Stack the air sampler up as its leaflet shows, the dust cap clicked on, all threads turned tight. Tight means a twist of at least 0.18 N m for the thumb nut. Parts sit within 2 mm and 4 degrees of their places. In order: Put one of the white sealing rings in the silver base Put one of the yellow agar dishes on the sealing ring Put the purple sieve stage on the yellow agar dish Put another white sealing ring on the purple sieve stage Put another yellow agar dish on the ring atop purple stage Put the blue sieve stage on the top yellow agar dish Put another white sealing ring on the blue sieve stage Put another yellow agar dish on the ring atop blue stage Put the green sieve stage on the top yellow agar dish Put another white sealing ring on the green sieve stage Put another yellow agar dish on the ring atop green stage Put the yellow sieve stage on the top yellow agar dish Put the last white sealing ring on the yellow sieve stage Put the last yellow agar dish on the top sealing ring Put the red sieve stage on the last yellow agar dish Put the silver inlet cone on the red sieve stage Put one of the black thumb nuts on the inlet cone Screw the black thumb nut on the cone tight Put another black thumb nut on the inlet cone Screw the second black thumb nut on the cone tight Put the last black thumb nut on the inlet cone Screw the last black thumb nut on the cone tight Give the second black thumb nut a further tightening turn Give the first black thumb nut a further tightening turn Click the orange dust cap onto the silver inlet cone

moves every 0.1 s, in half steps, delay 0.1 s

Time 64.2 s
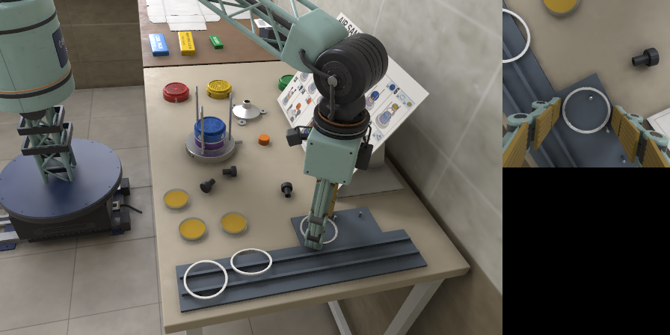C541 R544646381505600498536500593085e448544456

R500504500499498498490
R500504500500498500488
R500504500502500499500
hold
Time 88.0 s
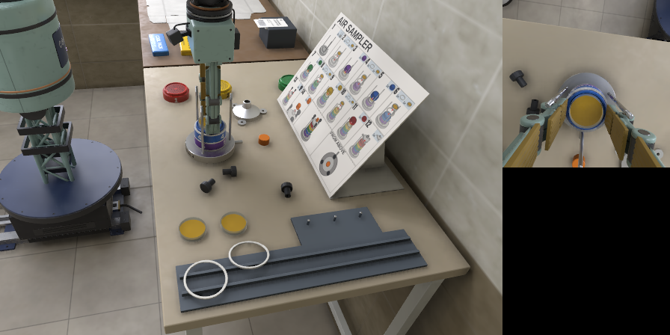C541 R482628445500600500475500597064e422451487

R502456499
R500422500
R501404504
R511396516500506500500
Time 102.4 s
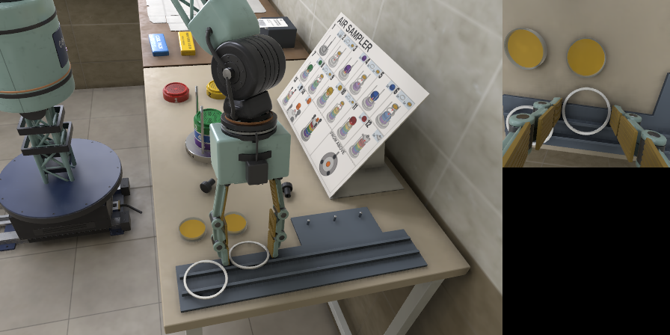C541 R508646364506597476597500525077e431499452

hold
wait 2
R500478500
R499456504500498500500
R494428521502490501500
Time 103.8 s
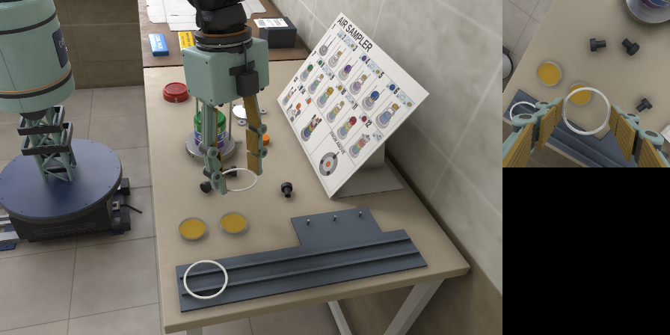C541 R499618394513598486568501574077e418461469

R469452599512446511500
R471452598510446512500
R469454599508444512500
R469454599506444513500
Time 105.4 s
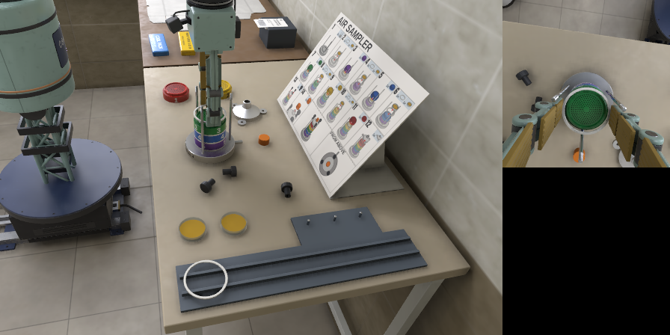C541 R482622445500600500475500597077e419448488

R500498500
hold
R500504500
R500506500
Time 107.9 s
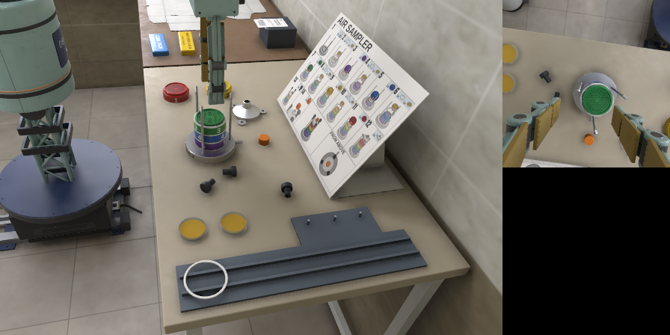C541 R485602437500600500475500597086e412440491

R530528391502500501500
R530534391
R530532391
R530536391498500499500
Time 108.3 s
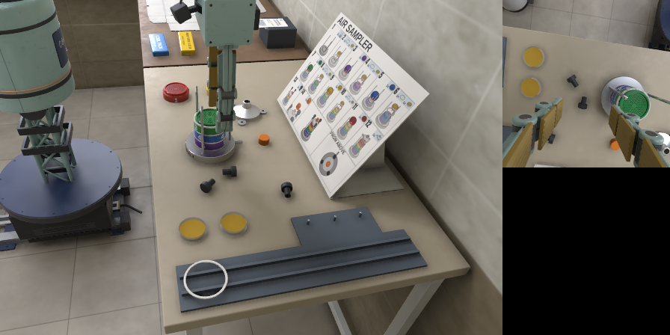C541 R492607413498600503475496597068e418457474

R529540393
R529550395
R526564405497500497500
R523580418
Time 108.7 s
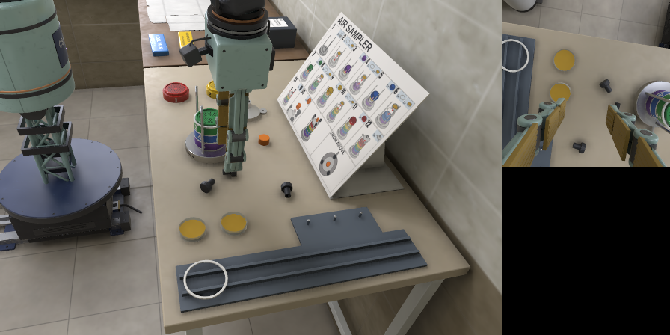C541 R497616392498600505475495597068e423476460

R517596437
R512600457497500497500
R505586475
R503562489
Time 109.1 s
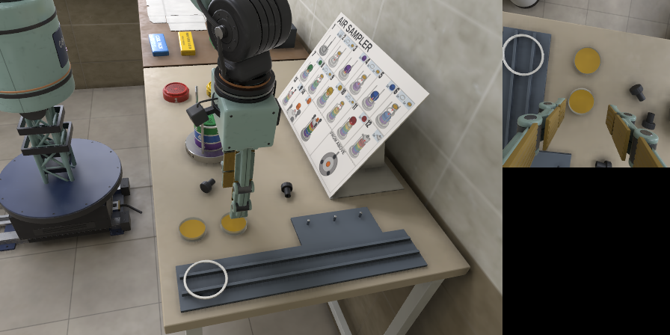C541 R500632383498600505475494597068e427491452

R501532498
hold
hold
hold
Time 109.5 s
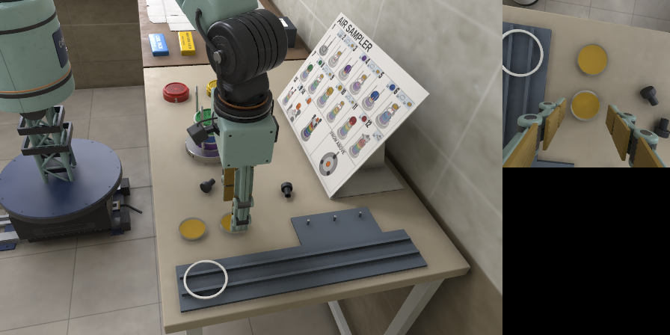C541 R500638382499600504475496597068e428495451

R500516500498500499500
R500528500496500499500
R501534502494500500500
R501528502
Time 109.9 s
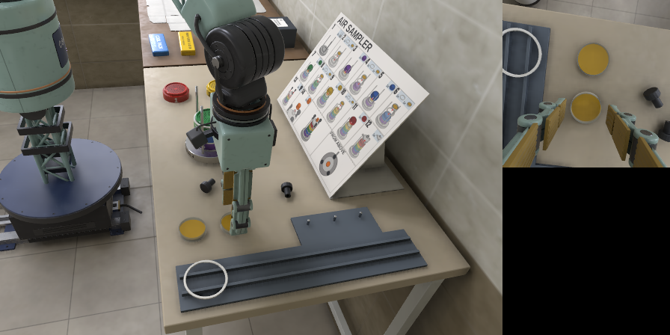C541 R500642382499600502475498597068e429496451

R499520502498500499500
R500516500
R500510500
R500506500
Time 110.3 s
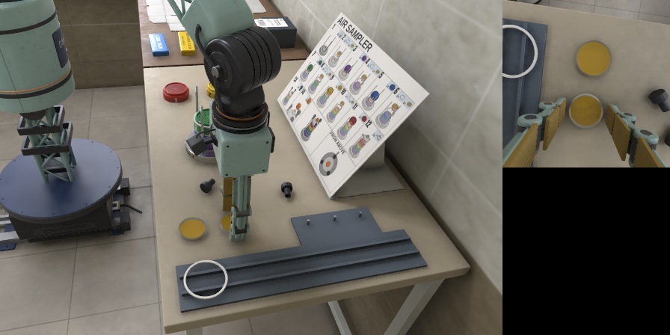C541 R500646382500600500475500597068e429497451

R500504500
R500500500498500501483
hold
hold
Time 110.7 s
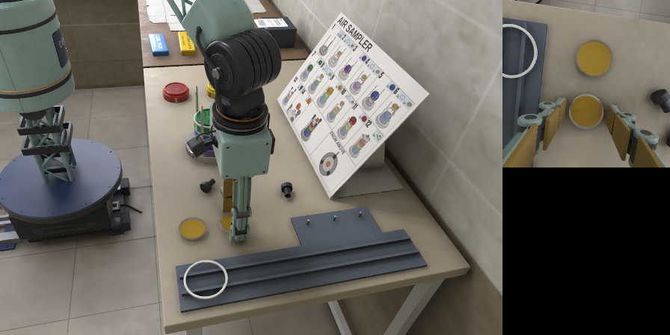C541 R500646382500600500475500597068e429497451

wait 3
R500502500500500500496
hold
hold
R500478500
R499452502
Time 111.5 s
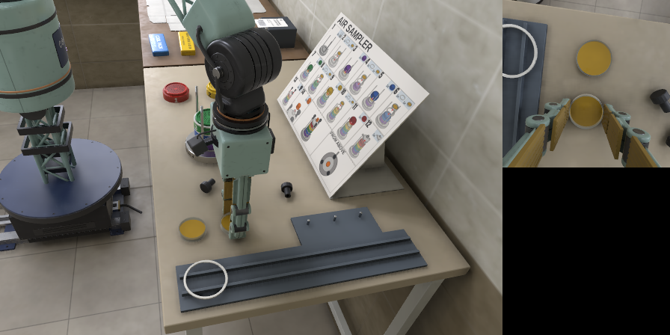C541 R500646382500600500475500597054e429497451

R497416511
R494400521
R489394539
R484400557
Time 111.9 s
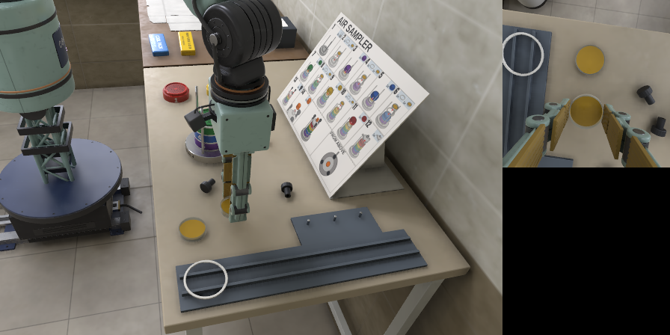C541 R499629385501600499475501597054e425481457

R479416577
R474430589
R473446598
R471454605
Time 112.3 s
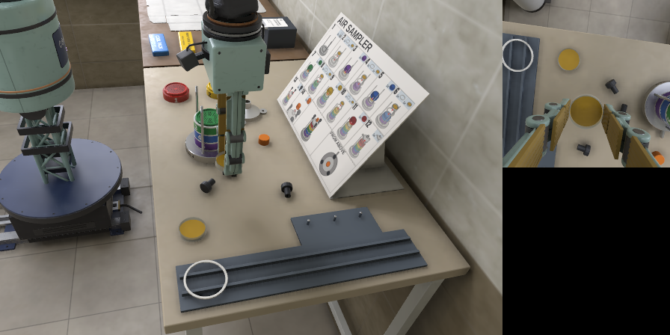C541 R495613401501600498475502597054e419461470

R469462607
R469462607
R469462607505500503500
R469468607
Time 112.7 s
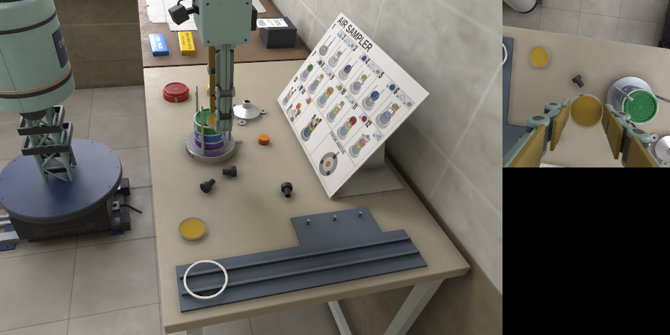C541 R489605423501600498475503597054e414446484

R472488602
R475518591
R483560561
R491588532
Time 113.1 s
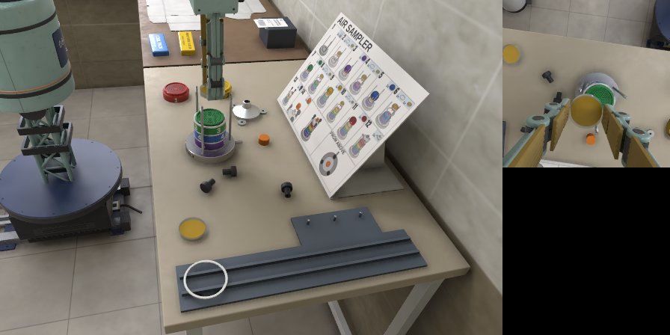C541 R483604442501600498476502597054e413439493

R498588509
R499562502
R498528501
hold
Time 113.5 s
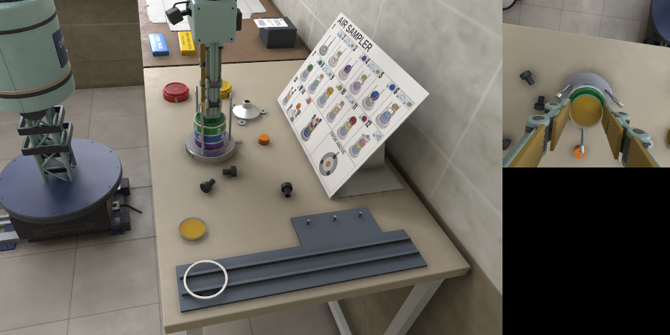C541 R482619445499600500475500597054e418447489

R500500500
hold
hold
R500504500
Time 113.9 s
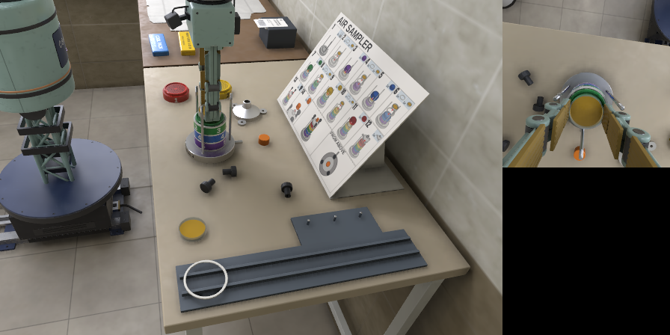C541 R482620445500600500475500597054e418446489

R500506500
R500510500
R500508500
R502508499
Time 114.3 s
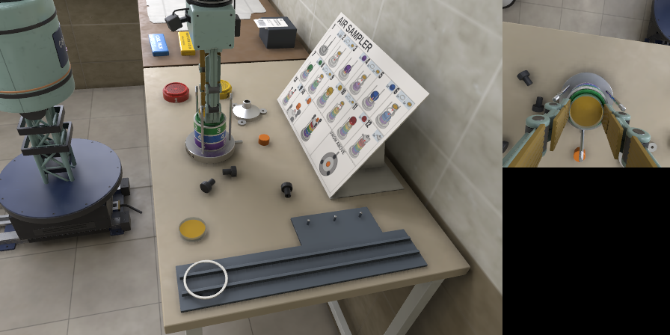C541 R482621445500600500475500597054e419447489

R500506500
hold
hold
R500502500500500500510
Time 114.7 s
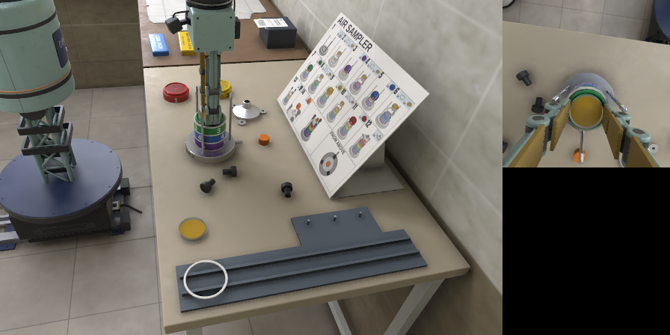C541 R482622445500600500475500597054e419448488

hold
hold
hold
hold
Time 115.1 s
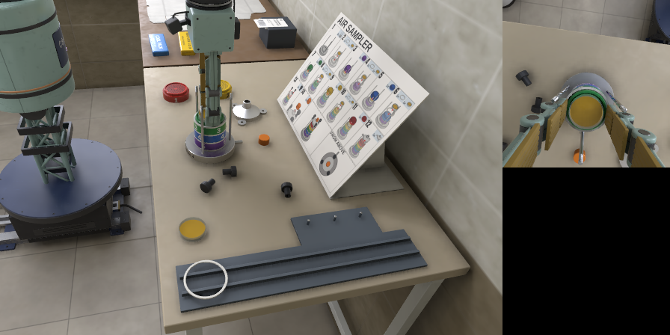C541 R482622445500600500475500597064e419448488

hold
R500482500
R500458500
R501428504
R502420512
R500438535
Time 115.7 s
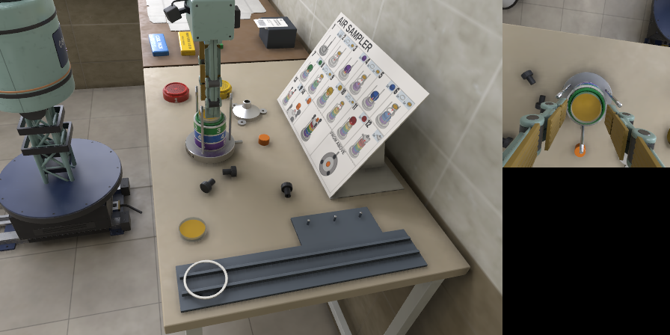C541 R482615445501600500475501597064e416443491

R500472563501500502530
R502510585
R501532596
R501540600502500501500
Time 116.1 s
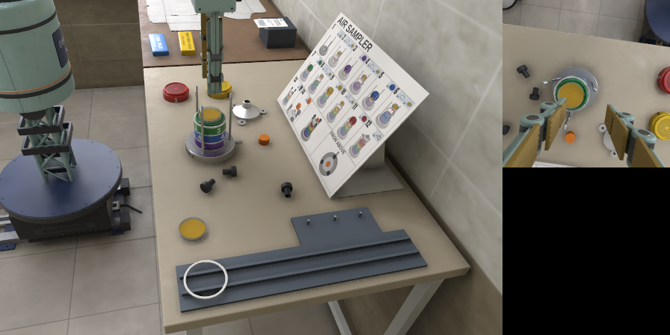C541 R483608459500600499476501597064e415437502

R501540600
R503540599
R500542598
R500542598
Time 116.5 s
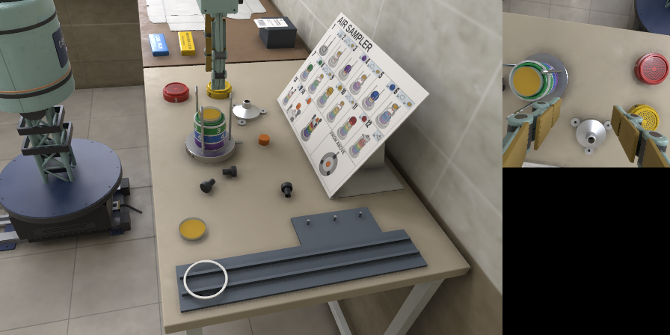C541 R483617479500600499476501597094e420437511

R500542598
R502540598
R502544598
R502552589
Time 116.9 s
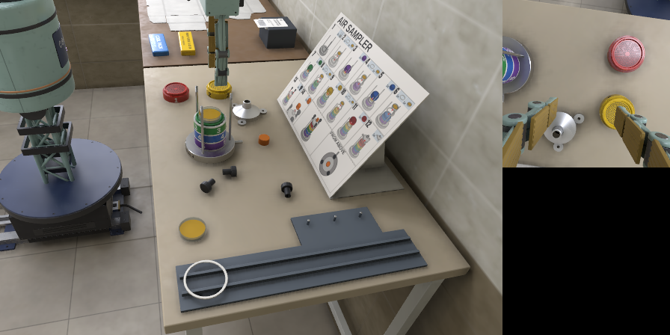C541 R483625499500600499476501597094e427440521

R500560575
R499554546
R498544521
R499524504
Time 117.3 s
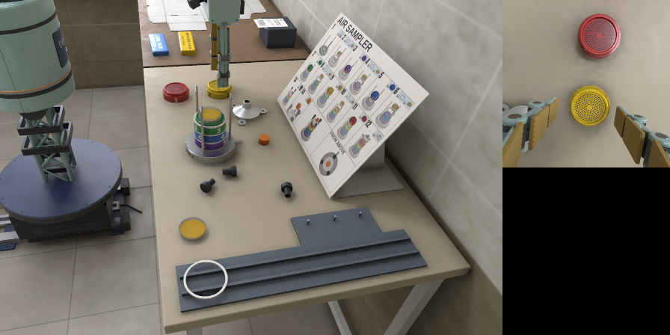C541 R483636513499600499475501597094e435446526

hold
hold
R502498499
hold
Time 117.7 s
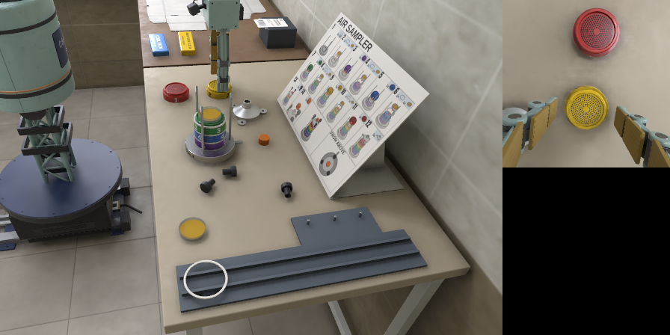C541 R483638513500600500475500597094e436447526

hold
R500514500
R500528500
R500532500
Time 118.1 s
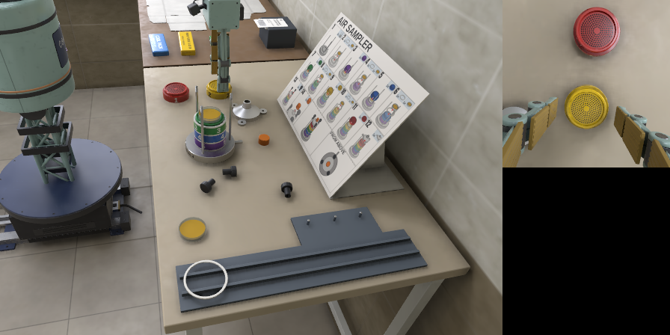C541 R483640513500600500475500597094e437449525

R500524500
R500516500
R500514500
R500508500
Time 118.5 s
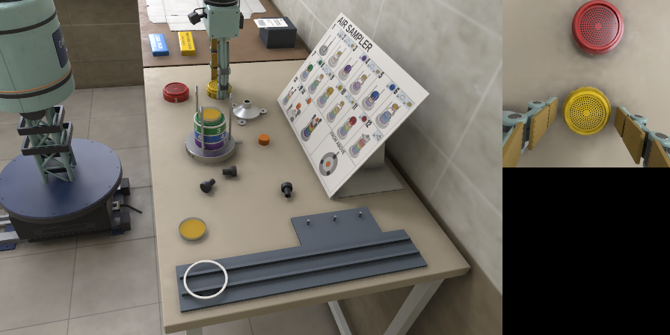C541 R483645513500600500476500597094e440452524

R500506500
hold
hold
R500500500500500500478
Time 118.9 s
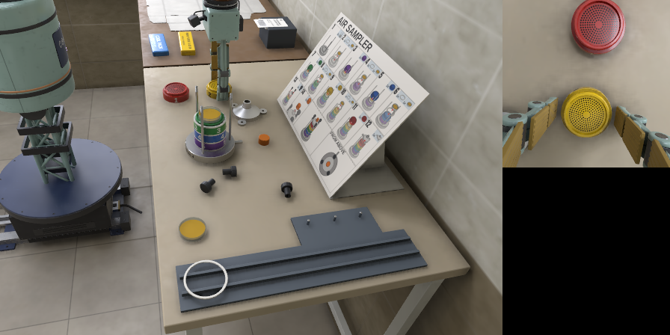C541 R483646513500600500476500597094e440452524

hold
hold
hold
hold
hold
